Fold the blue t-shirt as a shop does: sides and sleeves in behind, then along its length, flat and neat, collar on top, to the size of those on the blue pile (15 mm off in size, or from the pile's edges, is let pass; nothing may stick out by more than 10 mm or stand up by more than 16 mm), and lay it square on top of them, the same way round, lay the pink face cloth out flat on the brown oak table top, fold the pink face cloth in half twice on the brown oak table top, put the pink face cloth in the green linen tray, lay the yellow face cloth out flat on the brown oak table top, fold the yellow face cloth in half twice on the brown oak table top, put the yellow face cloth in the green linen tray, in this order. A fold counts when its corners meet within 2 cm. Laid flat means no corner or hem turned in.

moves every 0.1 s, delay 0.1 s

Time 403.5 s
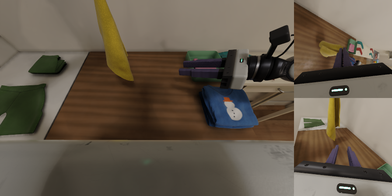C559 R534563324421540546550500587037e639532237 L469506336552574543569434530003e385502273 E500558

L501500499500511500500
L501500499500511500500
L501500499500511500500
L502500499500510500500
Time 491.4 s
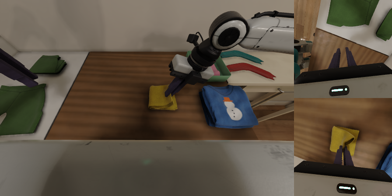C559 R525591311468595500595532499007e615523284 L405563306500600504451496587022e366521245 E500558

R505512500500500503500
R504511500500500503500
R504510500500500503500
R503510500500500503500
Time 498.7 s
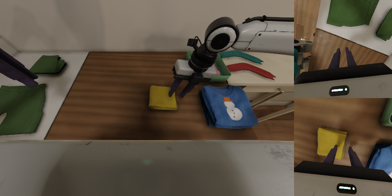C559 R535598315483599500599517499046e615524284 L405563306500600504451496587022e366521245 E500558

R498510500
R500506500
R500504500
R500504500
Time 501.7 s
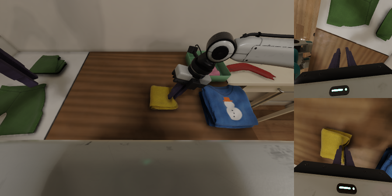C559 R530602315471596500596529499010e617528282 L405563306500600504451496587022e366521245 E500558

hold
hold
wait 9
R499499500
R499494500500500499500
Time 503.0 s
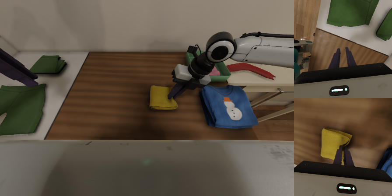C559 R530602315471596500596529499008e617528282 L405563306500600504451496587022e366521245 E500558

R497489500
R496485500500500499500
R495484500
R494485501499499499500
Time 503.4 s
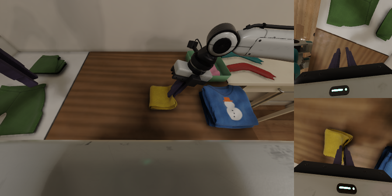C559 R529596314472596500596528499008e616525283 L405563306500600504451496587022e366521245 E500558

R494485501
R493485501500500499500
R492485501
R492487501500500498500
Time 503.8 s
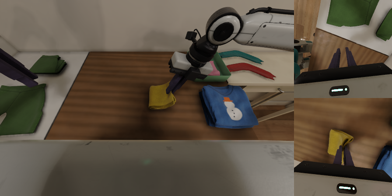C559 R526589315474597500597526499008e613522286 L405563306500600504451496587022e366521245 E500558

R492489501
R493490500
R495494500
hold
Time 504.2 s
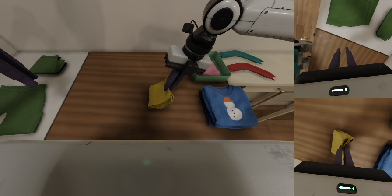C559 R523585315475597500597525499008e610520288 L405563306500600504451496587022e366521245 E500558

hold
hold
hold
R497492500
R494484501e494488502
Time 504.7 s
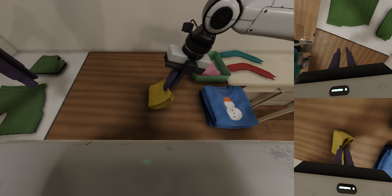C559 R522585315475597500597525499008e609520288 L405563306500600504451496587022e366521245 E500558

R493481502e492487503
R495481503
R497481504
R499481506
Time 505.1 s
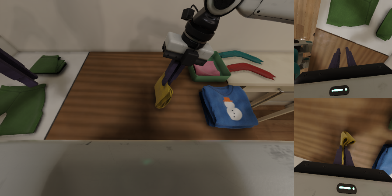C559 R520576316475597500597525499008e607515289 L405563306500600504451496587022e366521245 E500558

R503482509500502500500
R506481512500505500500
R509482515500508500500
R512483517500511499500
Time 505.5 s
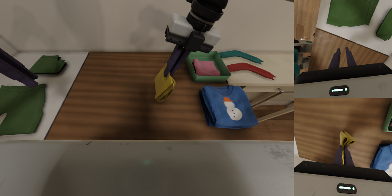C559 R522567321476597501597524492008e606512289 L405563306500600504451496587022e366521245 E500558

R514485519501513500500
R515487519501514500500
R515490518500514500500
R515494517500513500500
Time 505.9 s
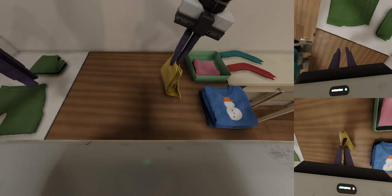C559 R528561329476597506594524475008e607510287 L405563306500600504451496587022e366521245 E500558

R517496517500514500500e505496494
R519496516500515500500e506495493
R521495516501514500500
R522496517501514500500
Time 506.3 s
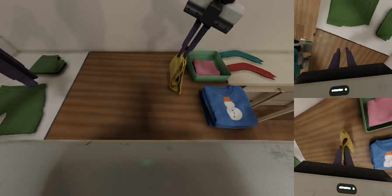C559 R537559337478597512585525454008e610508284 L405563306500600504451496587022e366521245 E500558

R523496516500515500500
R524496516500515500500
R524497516500514500500
R525498517500514500500
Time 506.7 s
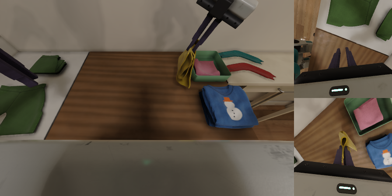C559 R547557344481597516573525436007e613509282 L405563306500600504451496587022e366521245 E500558

R525498517500514499500
R524498516501515499500
R524499515501515500500
R524499516500514500500e502498497
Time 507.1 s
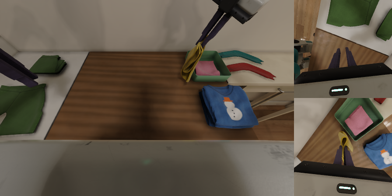C559 R558557351485597521557525422007e614509281 L405563306500600504451496587022e366521245 E500558

R522500516500514500500e499496499
R521500516501514500500
R521501515501513500500
R521502515500513500500
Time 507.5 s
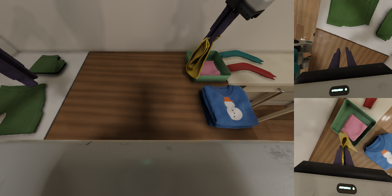C559 R568557358490597523540526412007e614508281 L405563306500600504451496587022e366521245 E500558

R520502515500513500500
R520502514500513499500
R520503514500513499500
R519503514501512500500
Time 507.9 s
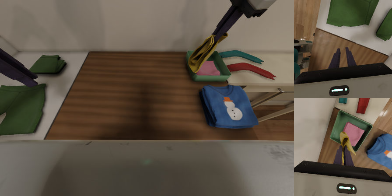C559 R576557364494597524525525406007e613509282 L405563306500600504451496587022e366521245 E500558

R518503513501512500500
R518503512500512500500
R517504512500511500500
R516504512501510500500
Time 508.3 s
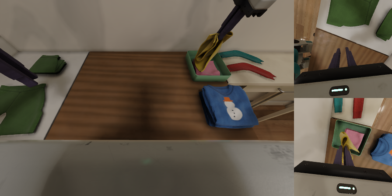C559 R584559370498597525507525403007e611509284 L405563306500600504451496587022e366521245 E500558

R516504511501507500500e496498504
R514504510
R508501506
R502501502
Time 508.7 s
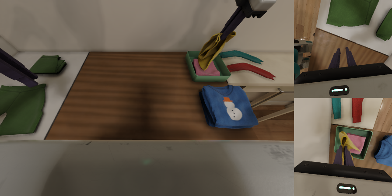C559 R591561374500597526500526403007e609510286 L405563306500600504451496587022e366521245 E500558

hold
hold
R500499500500501500500
hold
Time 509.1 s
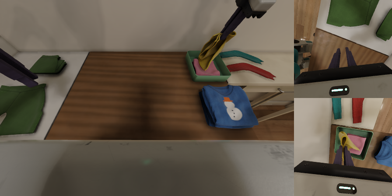C559 R591561374500597526499526403007e609510286 L405563306500600504451496587022e366521245 E500558

hold
R500500500
hold
hold
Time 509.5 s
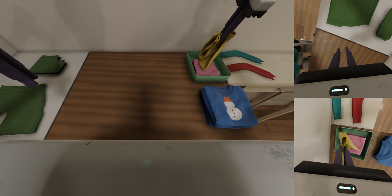C559 R591561374500597526499526403007e609510286 L405563306500600504451496587022e366521245 E500558

hold
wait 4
R499497500
R498494501
R497493501
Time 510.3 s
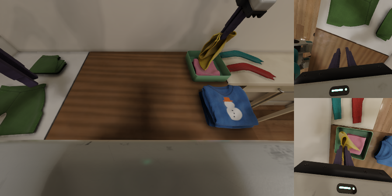C559 R590560374500597526499526403007e608509286 L405563306500600504451496587022e366521245 E500558

R496495501
R494497501501500500500
R492498501
R492499500
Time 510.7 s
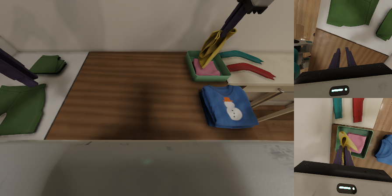C559 R589558375500596526500526404007e608509286 L405563306500600504451496587022e366521245 E500558

R492500500
R493501500
R494501500501501500500
R496501500
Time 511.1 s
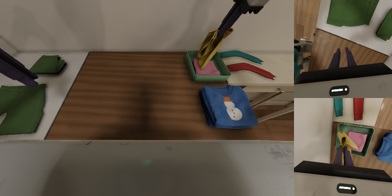C559 R585558375500596527499527404007e607509287 L405563306500600504451496587022e366521245 E500558

hold
hold
hold
hold
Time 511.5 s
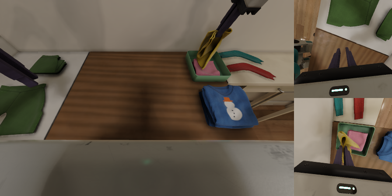C559 R584558375501596527499527404007e607509287 L405563306500600504451496587022e366521245 E500558

hold
hold
hold
hold
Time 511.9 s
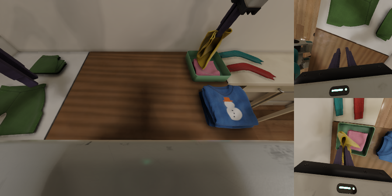C559 R584558375501596527499527404007e607509287 L405563306500600504451496587022e366521245 E500558

hold
hold
hold
R499496500
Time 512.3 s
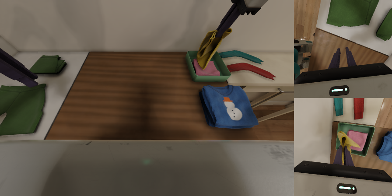C559 R584558375501596527499527404007e607509287 L405563306500600504451496587022e366521245 E500558

R499493500501500500500
R498492499
R498492499501500500500
R497492499502500500500
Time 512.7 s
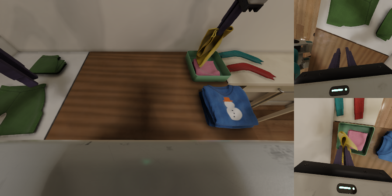C559 R584555375501596528499528404007e607508286 L405563306500600504451496587022e366521245 E500558

R495492498
R494493497
R493495497502500500500
R492496497
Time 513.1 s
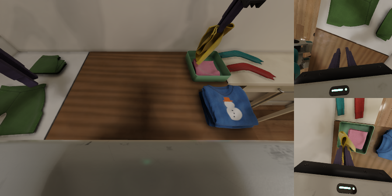C559 R581553374501595530500530405007e607507286 L405563306500600504451496587022e366521245 E500558

R493497497
R492499498501501501500
R493500498
hold
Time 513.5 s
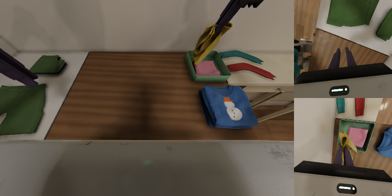C559 R578552372500595532499532405007e608506285 L405563306500600504451496587022e366521245 E500558

hold
hold
hold
hold
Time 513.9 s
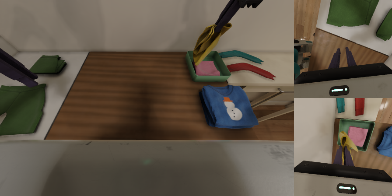C559 R577552372500595532499532405007e608506285 L405563306500600504451496587022e366521245 E500558

hold
hold
hold
hold
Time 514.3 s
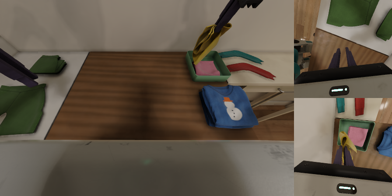C559 R577552372500595532499532405007e608506285 L405563306500600504451496587022e366521245 E500558

hold
hold
hold
hold
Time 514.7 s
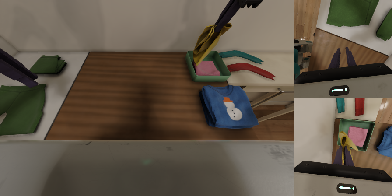C559 R577552372500595532499532405007e608506285 L405563306500600504451496587022e366521245 E500558

hold
hold
hold
hold
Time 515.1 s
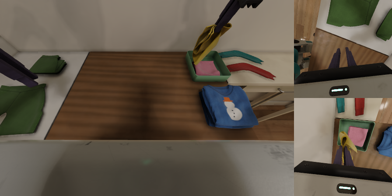C559 R577552372500595532499532405007e608506285 L405563306500600504451496587022e366521245 E500558

hold
hold
hold
hold
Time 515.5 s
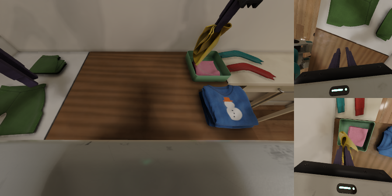C559 R577552372500595532499532405007e608506285 L405563306500600504451496587022e366521245 E500558

hold
hold
hold
hold
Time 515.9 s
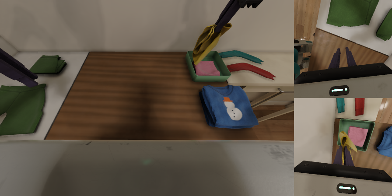C559 R577552372500595532499532405007e608506285 L405563306500600504451496587022e366521245 E500558

hold
R503501501
R506503502
R507504502500500500500
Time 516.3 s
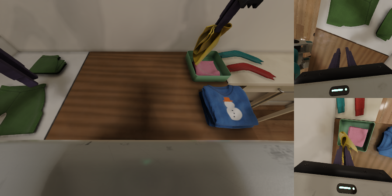C559 R578552373500595532499532405007e609506285 L405563306500600504451496587022e366521245 E500558

R507505502
R507506502
R506507501499500500500e500499500
R505508501
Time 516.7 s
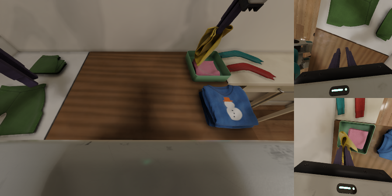C559 R582555373500595531499531405007e609507284 L405563306500600504451496587022e366521245 E500558

R505508502
R506510501
R506510501
R507509501
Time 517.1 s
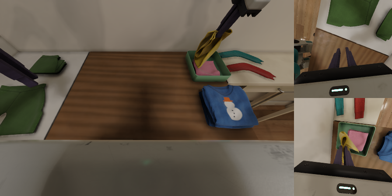C559 R584559374500595531500531405007e610508284 L405563306500600504451496587022e366521245 E500558

R507508501499501500500
R507508501
R506509501
R506509500500500500500
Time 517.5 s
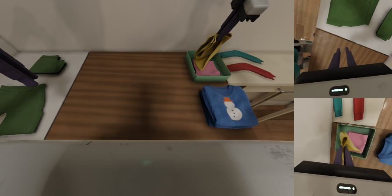C559 R587563374500595530499530405007e611511284 L405563306500600504451496587022e366521245 E500558

R505508500
R505507500
R505507500499500500500
R505507501
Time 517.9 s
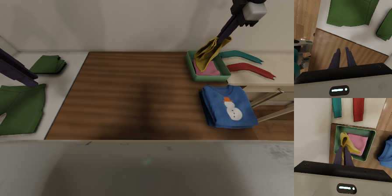C559 R589566374500596529499529404007e612512284 L405563306500600504451496587022e366521245 E500558

R504506501
R502504500
hold
R500500500
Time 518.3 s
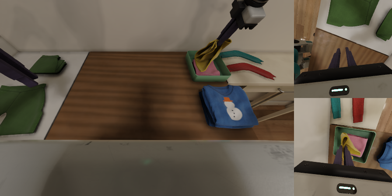C559 R591568374500596529499529404007e613514284 L405563306500600504451496587022e366521245 E500558

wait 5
R500503502
R500506503501500500500
R501508502
R501508501501500500500
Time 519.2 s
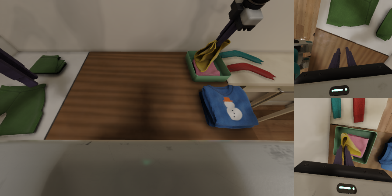C559 R591570375500596529500529404007e613514284 L405563306500600504451496587022e366521245 E500558

R501506499501499500500
R501505496501499500500
R501505493502500500500
R501505490
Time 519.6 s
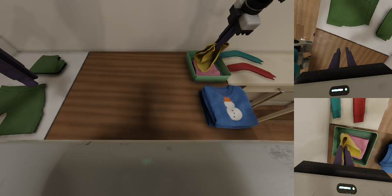C559 R591573374500595531501531405007e614516283 L405563306500600504451496587022e366521245 E500558

R501504489501499500500
R501504489501499500500
R501505489501499501500e510499488
R500506489501499501500
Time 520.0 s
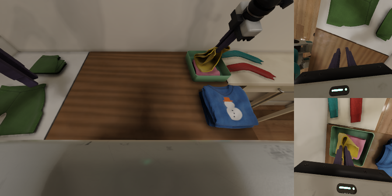C559 R592575369500594533502533406007e619517278 L405563306500600504451496587022e366521245 E500558

R500506490501499500500
R501507491501499500500
R501508492
R501509492501500500500
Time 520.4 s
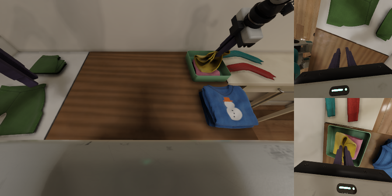C559 R592578365499594534503534406007e623517274 L405563306500600504451496587022e366521245 E500558

R500509492502499500500
R500509492
R501509494501499500500
R500509495501499500500
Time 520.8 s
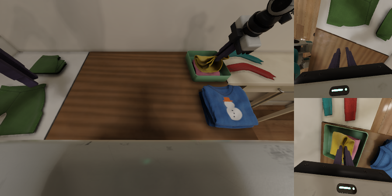C559 R592582362498593536504536407007e626520270 L405563306500600504451496587022e366521245 E500558

R500509495
R500509495502500500500
R499509496502499500500
R499509496
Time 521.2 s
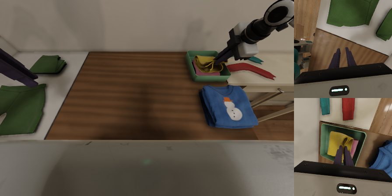C559 R592587359498592538505538408007e628522267 L405563306500600504451496587022e366521245 E500558

R500508497
R499508497
R498508498501500500500
R499507499
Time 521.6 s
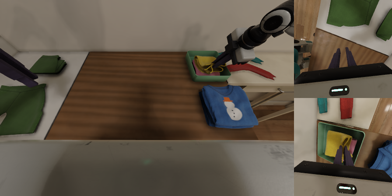C559 R592590358498592538506538408007e629523266 L405563306500600504451496587022e366521245 E500558

R500504499
hold
hold
hold
R500497501497500500500
